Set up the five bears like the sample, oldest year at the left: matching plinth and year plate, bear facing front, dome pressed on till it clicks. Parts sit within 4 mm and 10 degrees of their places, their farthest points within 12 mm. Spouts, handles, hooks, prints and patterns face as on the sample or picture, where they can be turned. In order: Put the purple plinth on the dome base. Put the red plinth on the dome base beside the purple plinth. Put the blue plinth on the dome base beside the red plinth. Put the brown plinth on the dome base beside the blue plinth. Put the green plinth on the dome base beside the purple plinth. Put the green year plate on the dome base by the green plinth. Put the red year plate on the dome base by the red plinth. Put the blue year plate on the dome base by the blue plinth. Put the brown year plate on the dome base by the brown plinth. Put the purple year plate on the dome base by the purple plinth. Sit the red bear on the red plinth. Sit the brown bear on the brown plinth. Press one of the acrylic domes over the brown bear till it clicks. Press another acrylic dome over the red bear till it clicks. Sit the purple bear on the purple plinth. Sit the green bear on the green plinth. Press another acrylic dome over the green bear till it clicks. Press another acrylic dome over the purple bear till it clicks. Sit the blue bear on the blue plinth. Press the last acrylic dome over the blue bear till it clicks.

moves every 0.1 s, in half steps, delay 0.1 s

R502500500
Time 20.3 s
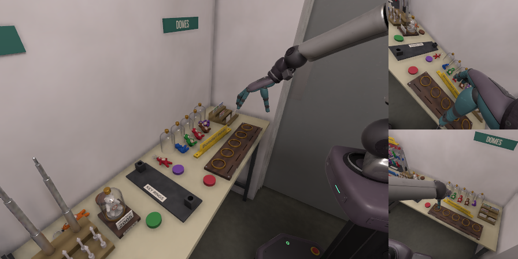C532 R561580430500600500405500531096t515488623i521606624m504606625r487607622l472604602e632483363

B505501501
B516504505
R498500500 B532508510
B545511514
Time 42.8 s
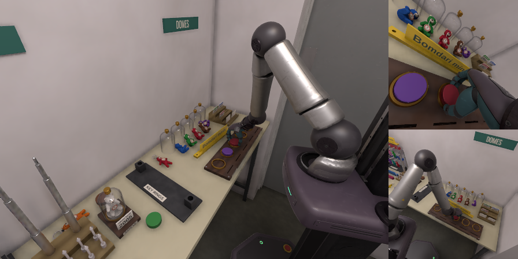C532 R556647463509599507440500580050t515513625i523579625m506579625r490541558l479541552e557513411

R502502498t501500500i499500500m500499500r500499501
Rt501498500i500502500m500502500
R502500498t501496500i500505500m500505500
R501492496t501495500i500507500m500507500r500500502l500500502
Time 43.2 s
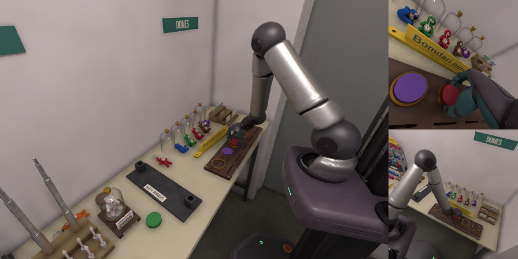C532 R556647463509599507440500580052t515512625i523579625m506579625r490541558l479541552e557513411

R496476491i501508500m500505500r500500503
R482464469500496500500t500498500r500500504l501497503
R460460434500490500500i501501500r500500504l501498503
R442466402500484500500t500501500i500499500l501499503
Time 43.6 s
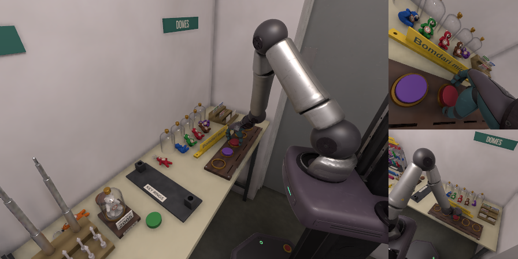C532 R555644462509599507439500580064t515507625i524587625m506586625r490541561l478540555e558510409

R427470382500480500500r500500502l500500502
R422474375500480500500r500500502l500500502
R419476371500480500500l500500502
R419480371500480500500r500500502
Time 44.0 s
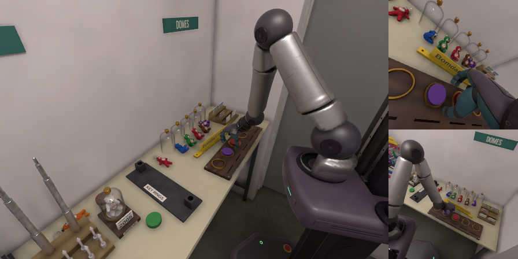C532 R544639445509599508432500574063t515508625i524586625m506586625r490541564l479539558e554504396

R419482369500478500500
R419482371498478500500
R419482371498478500500
R419484371498480500500
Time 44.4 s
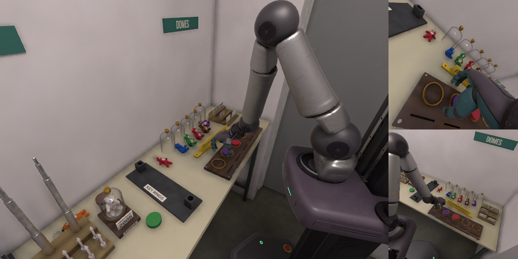C532 R531636425508599509424500565063t515508625i524586625m506586625r490541566l479539559e549500379

R421486369500480500500
R419486369500480500500e498496380
R419486371500478502500e505498381
R419486371500478502500
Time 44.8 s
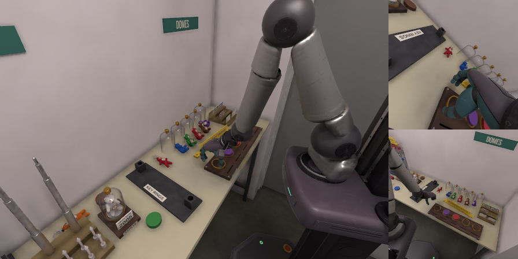C532 R518634404507599510418500557063t515508625i524586625m506586625r490541566l479539559e548499361

R419488371500478500500
R419490369498478500500
R419492369498478500500
R419492371498480500500
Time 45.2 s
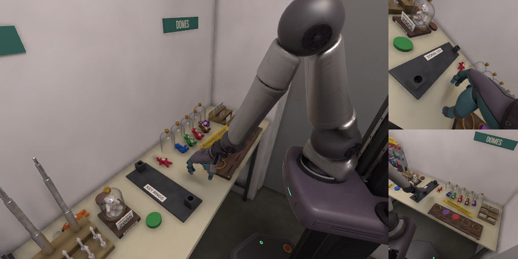C532 R504632384506599511411500546063t515508625i524586625m506586625r490541566l479539559e550499342

R419492371500480500500
R419494371500480500500
R419496371500478502500
R419498371500478502500
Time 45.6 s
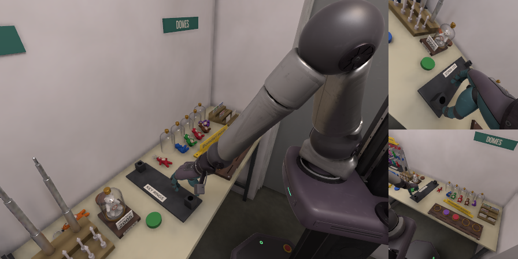C532 R491631364505599511407501536063t515508625i524586625m506586625r490541566l479539559e553503326

R419500371500478502500
R419502371500478500500
R419504371498478500500
R420510373498480500500
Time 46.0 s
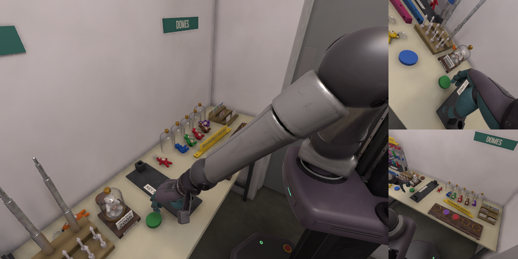C532 R478631343503599512403500525063t515508625i524586625m506586625r490541566l479539559e555511312

R420514375498480502500
R422524377500480502500
R425536380500480502500
R437546400500484500500
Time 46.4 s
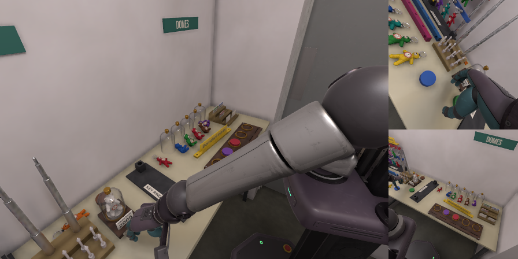C532 R463634320501599512401500512063t515508625i524586625m506586625r490541566l479539559e553523301

R455552429498488500500
R476544460
hold
hold
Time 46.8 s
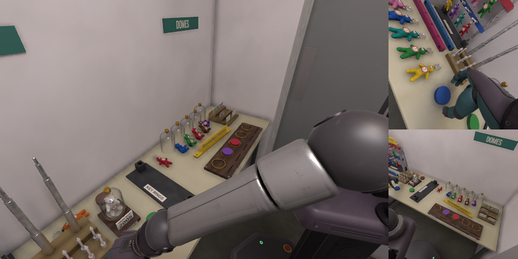C532 R456641309501599512400500506063t515508625i524586625m506586625r490541566l479539559e549531299

R502502498
hold
hold
hold
